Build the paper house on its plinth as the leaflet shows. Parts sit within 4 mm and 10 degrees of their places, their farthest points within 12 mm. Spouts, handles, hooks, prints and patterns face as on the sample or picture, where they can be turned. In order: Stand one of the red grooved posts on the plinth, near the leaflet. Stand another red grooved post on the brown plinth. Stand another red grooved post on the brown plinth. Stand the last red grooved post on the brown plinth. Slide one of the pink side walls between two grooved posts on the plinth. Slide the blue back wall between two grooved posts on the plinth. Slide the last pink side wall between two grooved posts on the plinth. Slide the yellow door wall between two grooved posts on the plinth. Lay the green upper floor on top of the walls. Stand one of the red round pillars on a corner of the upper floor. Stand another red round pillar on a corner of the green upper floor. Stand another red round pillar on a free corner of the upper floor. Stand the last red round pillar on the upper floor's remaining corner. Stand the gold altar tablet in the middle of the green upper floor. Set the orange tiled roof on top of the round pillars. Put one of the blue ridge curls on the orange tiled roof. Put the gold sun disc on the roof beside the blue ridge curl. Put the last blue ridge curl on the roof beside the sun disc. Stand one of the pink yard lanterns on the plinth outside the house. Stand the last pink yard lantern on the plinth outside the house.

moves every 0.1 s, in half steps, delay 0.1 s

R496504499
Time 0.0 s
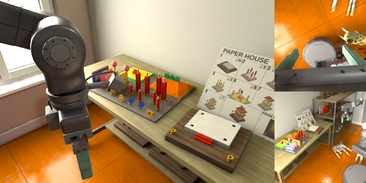C531 R468586331500600499536499407110e382478310

B502501501
B508503504
B516505508
B526509511
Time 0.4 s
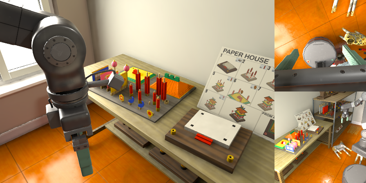C531 R469586334501600499538499407110e384478311

B537515516
B549523520
B563533524
B580544527
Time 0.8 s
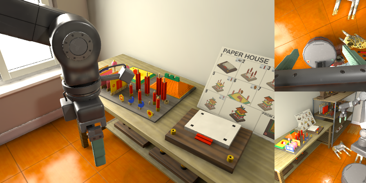C531 R474586339500600499542499409110e390479312

B599556529
B617571531
B636587533
R496502499 B495504493
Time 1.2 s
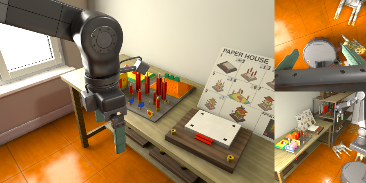C531 R483587347500600500549499413110e401479313

hold
hold
hold
hold
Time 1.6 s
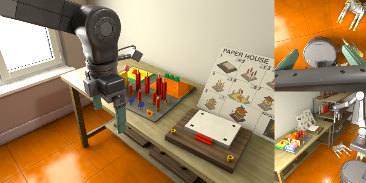C531 R482585356501600501557500418110e409480322

hold
hold
hold
hold
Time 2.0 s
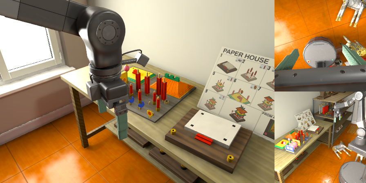C531 R481586357500600500550499414110e405480325

hold
R499502496 B499504496
hold
hold
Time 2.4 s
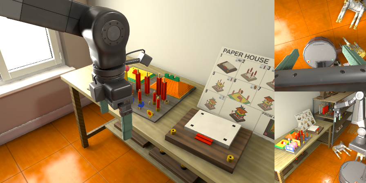C531 R485586355500600501551501414110e408480326

hold
hold
E501503
E507521
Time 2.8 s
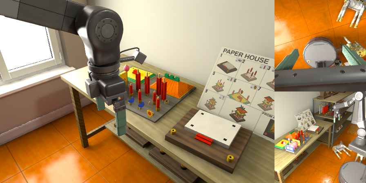C531 R481587358500600500551499414110e407480327

E516551
E527584
E534605
E535608
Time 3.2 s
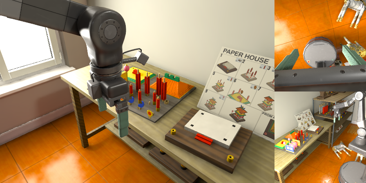C531 R482587358500600500552500414110e407480327

E530591
E519559
hold
hold
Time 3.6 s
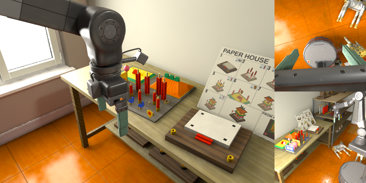C531 R481587359500600500552499414110e407480327

hold
hold
hold
hold
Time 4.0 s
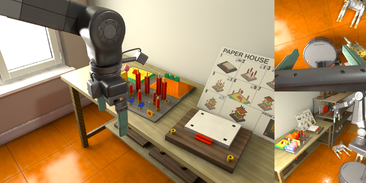C531 R481587359500600500551500414110e407480327

E499500
E488501
E467503
E439506
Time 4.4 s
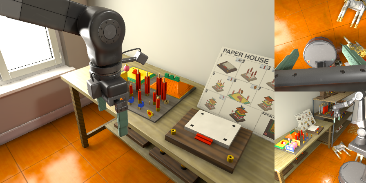C531 R481587359500600500551500414110e407480327

E410509
E383512
E360515
E343517
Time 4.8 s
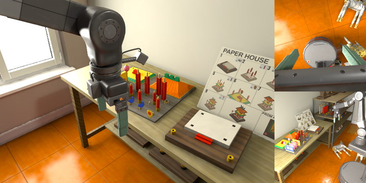C531 R481587359500600500551500414110e407480327

R499500497 E332518
E328518
E331518
E340517
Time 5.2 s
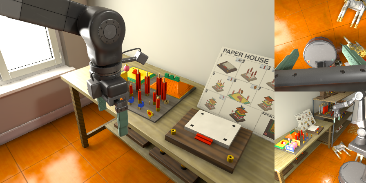C531 R481587359500600500551500414110e407480327

E356515
E378513
E404510
E434507
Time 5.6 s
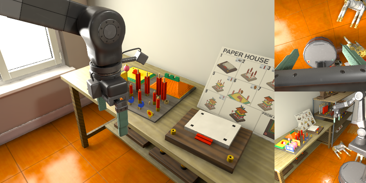C531 R481587359500600500551500414110e407480327

hold
hold
hold
hold
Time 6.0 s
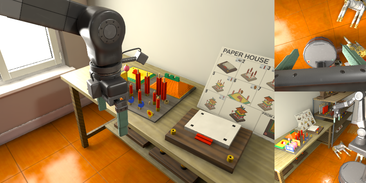C531 R481587359500600500551500414110e407480327

hold
hold
hold
B498500495
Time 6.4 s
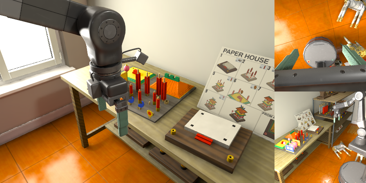C531 R481587359500600500551500414110e407480327

B508503495
B523507495
B540510499
B553513503
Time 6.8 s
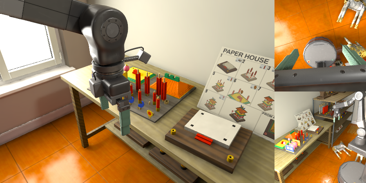C531 R486586362501600500550500414110e413481334

B557515504
B553514503
B541511502
B525506501
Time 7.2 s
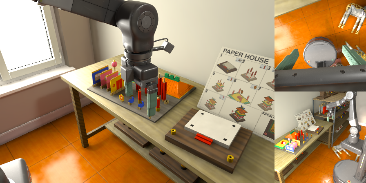C531 R502587381500600499551500414110e428481351

hold
hold
hold
hold
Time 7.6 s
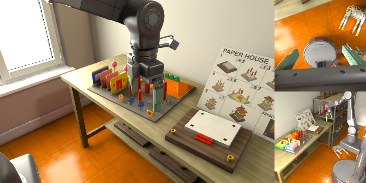C531 R503586381500600500551500414110e429481352

hold
hold
hold
hold
B504501502
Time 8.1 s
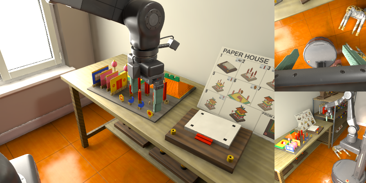C531 R503587382500600500551500414110e430481352

B512504505
B522509510
B532513514
B541516518
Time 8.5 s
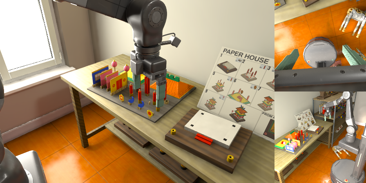C531 R506587389500600500553500415110e432481357

B548519521
B554521524
B559523526
B562525528
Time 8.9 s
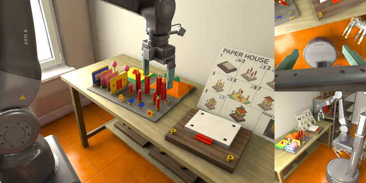C531 R516587415500600500558500419110e443481376

B563526529
B563526528
B562524527
B558523526
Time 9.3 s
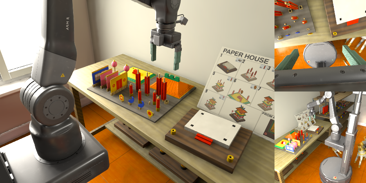C531 R525587448500600500565500424110e456481403

B553521524
B546519521
B539515517
B530511513
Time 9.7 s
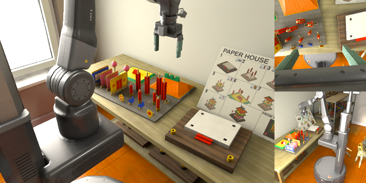C531 R531587476500600500570500428110e465481428

B521508509
B511504505
hold
hold
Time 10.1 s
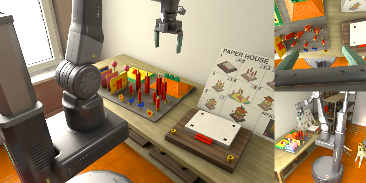C531 R532587486500600500571499430110e469481438

hold
hold
hold
hold
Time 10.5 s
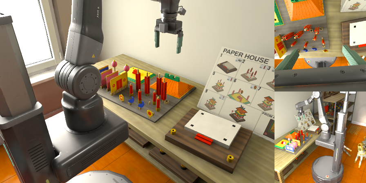C531 R532587485500600500571500430110e469481438

hold
E508498
E527492
E555484
E586474
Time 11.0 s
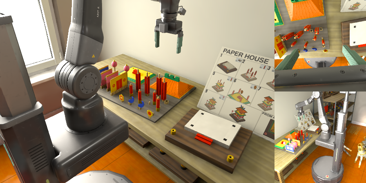C531 R532587485500600500571500430110e469481438

E615466
E638459
E655454
E663452
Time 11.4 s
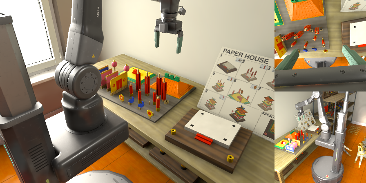C531 R532587485500600500571500430110e469481438

E663452
E654455
E637460
E613467
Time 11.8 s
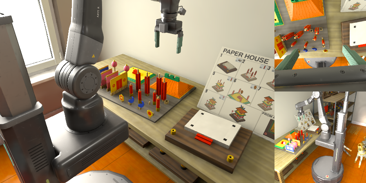C531 R532587485500600500571500430110e469481438

E582476
E549485
hold
hold
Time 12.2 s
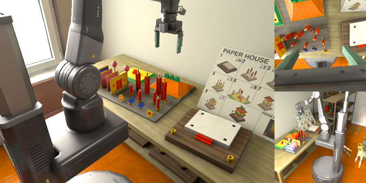C531 R532587485500600500571500430110e469481438

hold
hold
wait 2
R492504506500500500460
R482512513500498500460
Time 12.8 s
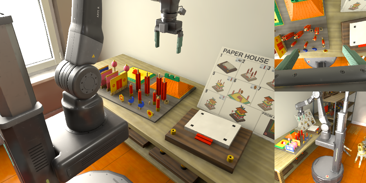C531 R532587486500600500571500430110e469481438

R471530524500496500460
R460550534
R452566543500496500500
R449574545500496500460
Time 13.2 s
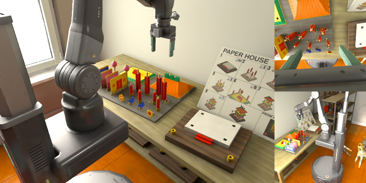C531 R524597493500600499573499432072e469482444

R449576545503496500471
R452576543503496500500
R456572538501496502500
R460566534500496500500
